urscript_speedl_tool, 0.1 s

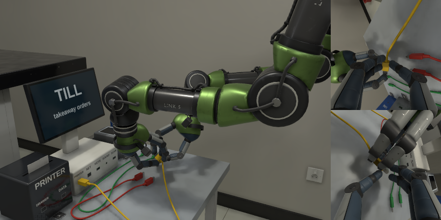R -18 403 812, -72 62 -32, -70 -64 33, 14, tips 0 -16 145, 12 17 147, -12 13 146. L -19 398 774, 58 70 43, -66 70 -25, 9, tips 0 15 145, 12 -9 147, -12 -14 147. Base. Camera 461, 0 31 95, 100 0 0

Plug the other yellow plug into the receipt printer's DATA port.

speedl(in_tool([-0.002, 0.003, -0.010, 0.00, 0.00, 0.00]), a=5) # right
rq_move(224) # right
set_thumb([0.000, 0.000, 0.000]) # right
set_index([0.000, 0.000, 0.000]) # right
set_middle([0.000, 0.000, 0.000]) # right
speedl(in_tool([0.013, 0.017, -0.020, -0.10, -0.05, -0.05]), a=5) # left
rq_move(255) # left
set_thumb([0.000, 0.000, 0.000]) # left
set_index([0.000, 0.000, 0.000]) # left
set_middle([0.000, 0.000, 0.000]) # left
set_base([0.000, 0.000, 0.00])
